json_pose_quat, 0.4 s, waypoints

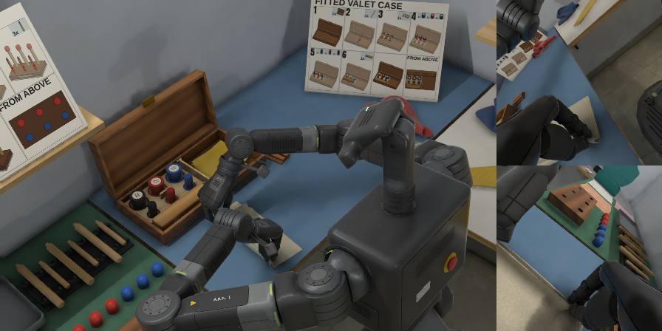R 524 47 26, 0 0 -100, 0 100 0, 0, tips 15 36 125, 24 47 125, 7 48 126, -10 43 56, -22 42 51. L 344 53 26, 0 0 -100, 0 100 0, 0, tips 14 -39 125, 26 -47 125, 6 -50 126, -10 -43 56, -22 -42 51. Base. Camera -484 926 1496, 51 -51 -69, -73 -68 -5
{"right": {"position": [0.524, 0.047, 0.026], "rotation": [0.000, 0.002, 1.000, 0.001], "gripper": 0.000, "thumb": [0.015, 0.036, 0.125], "index": [0.024, 0.047, 0.125], "middle": [0.007, 0.048, 0.126], "ring": [-0.010, 0.043, 0.056], "little": [-0.022, 0.042, 0.051]}, "left": {"position": [0.344, 0.053, 0.026], "rotation": [0.002, 0.001, 1.000, 0.001], "gripper": 0.000, "thumb": [0.014, -0.039, 0.125], "index": [0.026, -0.047, 0.125], "middle": [0.006, -0.050, 0.126], "ring": [-0.010, -0.043, 0.056], "little": [-0.022, -0.042, 0.051]}, "base": [0.000, 0.000, 0.000]}

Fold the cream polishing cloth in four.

{"right": {"position": [0.524, 0.048, 0.026], "gripper": 0.026, "thumb": [0.015, 0.023, 0.125], "index": [0.024, 0.069, 0.127], "middle": [0.006, 0.067, 0.125], "ring": [-0.010, 0.040, 0.066], "little": [-0.021, 0.039, 0.058]}, "left": {"position": [0.344, 0.053, 0.025], "rotation": [0.002, 0.001, 1.000, 0.002], "gripper": 0.026, "thumb": [0.015, -0.023, 0.125], "index": [0.025, -0.069, 0.126], "middle": [0.006, -0.067, 0.126], "ring": [-0.010, -0.041, 0.066], "little": [-0.021, -0.040, 0.056]}}
